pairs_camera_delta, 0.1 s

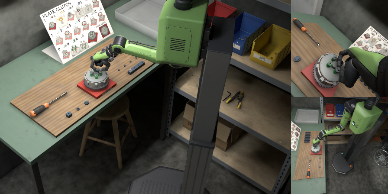R -233 -135 2097, -4 73 69, -90 -33 30, 0, tips 9 37 106, 26 55 108, 7 44 70, -10 41 62. Base. Camera 2317, 4 -73 -69

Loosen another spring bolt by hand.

position x=+0 y=+0 z=+0 rotation rx=+0.0 ry=-0.1 rz=+0.0 grip=+2 thumb thumb_x=+3 thumb_y=-3 thumb_z=+0 index index_x=-2 index_y=+4 index_z=+0 middle middle_x=+0 middle_y=+0 middle_z=-1 ring ring_x=+0 ring_y=+0 ring_z=-1 | base forward=+0 left=+0 turn_left=+0.0
